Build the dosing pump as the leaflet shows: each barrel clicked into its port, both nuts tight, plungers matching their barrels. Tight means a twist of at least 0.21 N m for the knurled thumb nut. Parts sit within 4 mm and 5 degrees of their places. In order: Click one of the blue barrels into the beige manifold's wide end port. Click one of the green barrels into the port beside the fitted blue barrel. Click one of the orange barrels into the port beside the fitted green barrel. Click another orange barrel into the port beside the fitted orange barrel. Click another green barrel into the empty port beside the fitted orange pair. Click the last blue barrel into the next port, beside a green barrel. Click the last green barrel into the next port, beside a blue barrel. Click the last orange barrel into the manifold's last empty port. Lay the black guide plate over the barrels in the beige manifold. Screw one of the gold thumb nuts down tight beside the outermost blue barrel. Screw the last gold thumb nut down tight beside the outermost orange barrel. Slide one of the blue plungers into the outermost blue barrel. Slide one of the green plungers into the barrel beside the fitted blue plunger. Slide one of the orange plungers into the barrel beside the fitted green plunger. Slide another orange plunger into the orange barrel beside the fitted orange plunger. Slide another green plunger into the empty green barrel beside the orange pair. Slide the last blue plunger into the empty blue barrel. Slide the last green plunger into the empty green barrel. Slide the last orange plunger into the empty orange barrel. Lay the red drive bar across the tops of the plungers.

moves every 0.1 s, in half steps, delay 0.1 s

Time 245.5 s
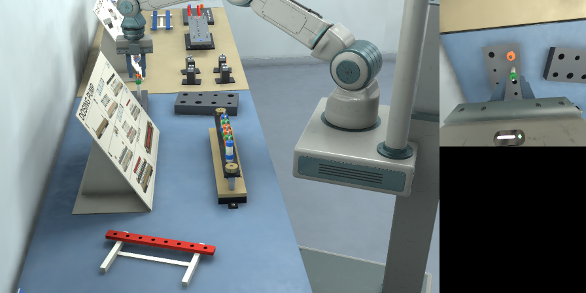C529 R433686700500600500600500507030e515611674

R501536501
R500524500
R500514500
hold
R500502500
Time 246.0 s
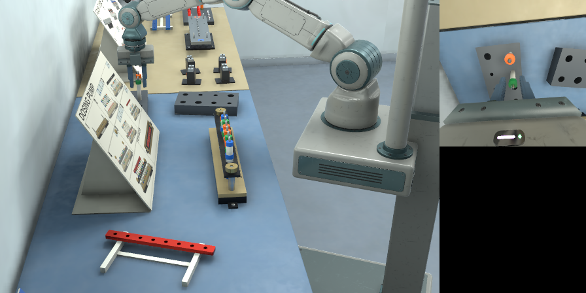C529 R433694700500600500600500507030e514613675

R500500500500500500470
hold
hold
hold
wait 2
R500482500
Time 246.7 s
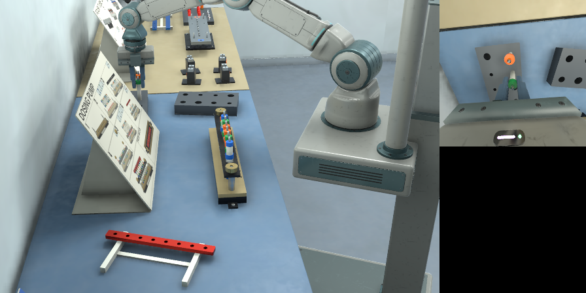C529 R433694700500600500600500507017e514614675

R500460500
R501430499
R503410494
R513400485
R528410468
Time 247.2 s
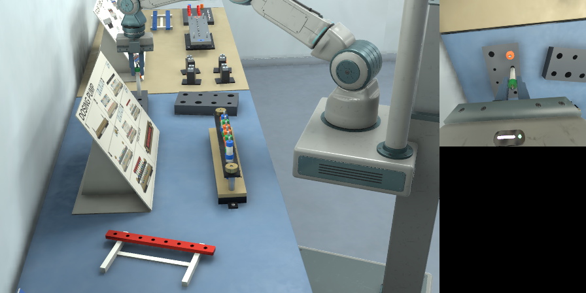C529 R433680700500600500600500507017e516608674

R548440449
R565472431
R572488422
R573492420
R572492422497502500500
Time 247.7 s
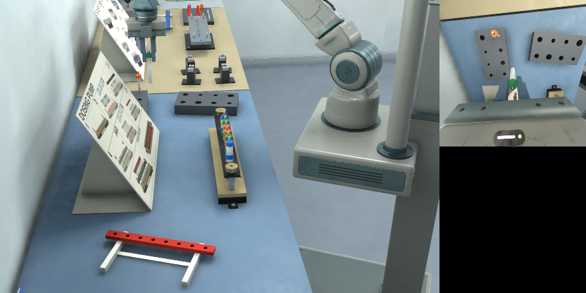C529 R446667685500600501600500507017e530587667

R572492422
R572490422
R572490419
R572492419
R571492420
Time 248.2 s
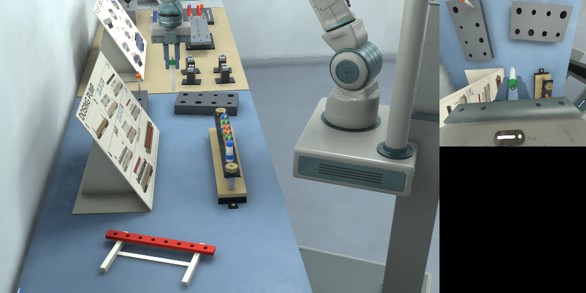C529 R466665663499600500600501507017e546571656

R571492420
R571492420
R572494419
R571496420
R569496422
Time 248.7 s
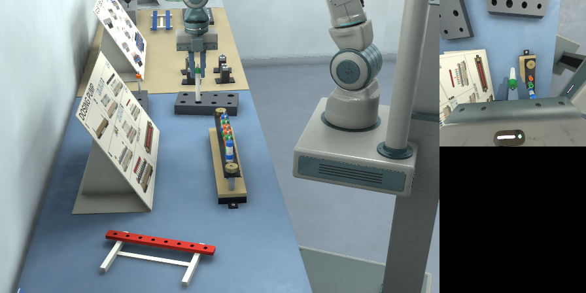C529 R485663641500600500600500507017e561562643

R565498426497500500500
R551504444
R534508463
R516510482
R506510495
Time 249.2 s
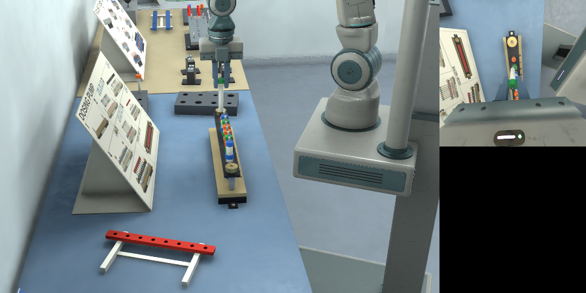C529 R500664624499600500600501507017e573558634

hold
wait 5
R500500500
hold
hold
R500514500
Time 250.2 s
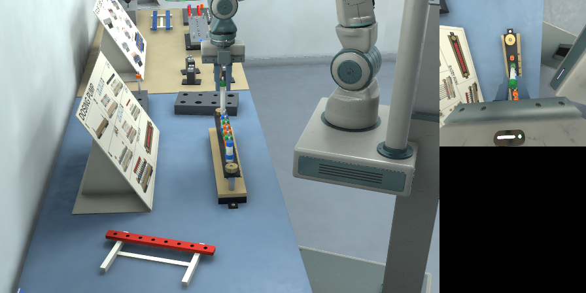C529 R500666624500600499600500507017e573558634

R501526499
R503530500
R503530500
R500540500
R500552500
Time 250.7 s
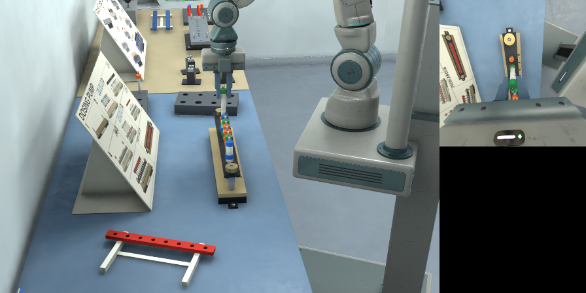C529 R501672624500600499600500507017e569559636

R500558500
R500556500
R500544500
R500526500
R503510500
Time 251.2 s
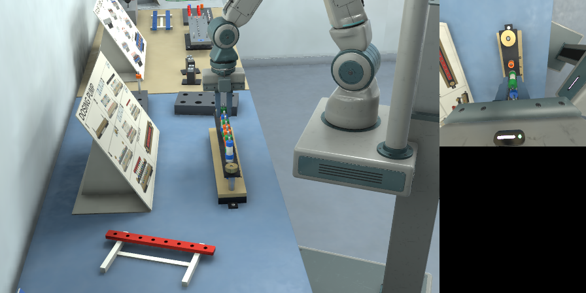C529 R500685624500600499600500507017e558562640

hold
hold
hold
R500502500501500499513
hold
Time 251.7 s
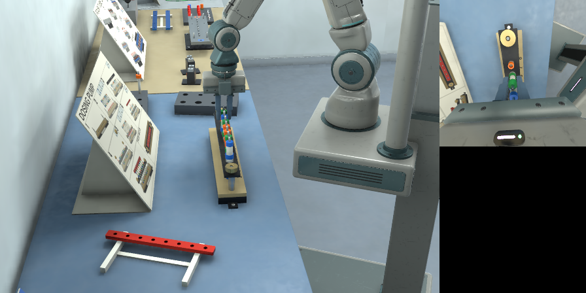C529 R501687624499600499600501507017e557563640

R500502500
hold
R500490500
R500474500
R499448501
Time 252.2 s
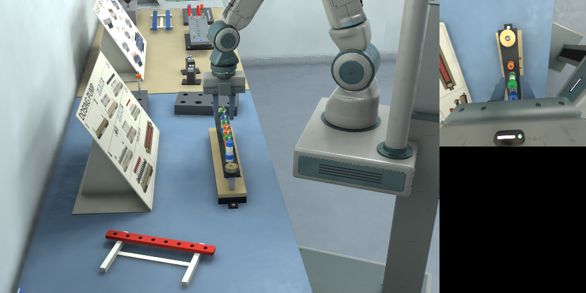C529 R501686624500600500600500507030e557563640

R496418504
R487410518
R473422536
R454452559
R441488574
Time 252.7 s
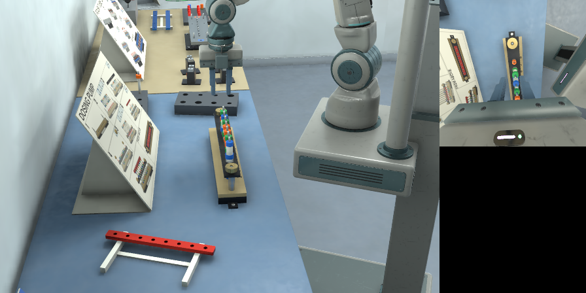C529 R498667627499600500600501507030e569559636

R435510583
R433516587
R435516586
R436516584
R434516584
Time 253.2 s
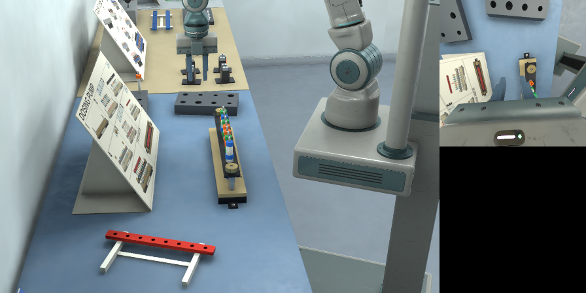C529 R481668649500600499600500507030e556564648

R434516584
R435516586
R435516583
R435516583503500500500
R435516583
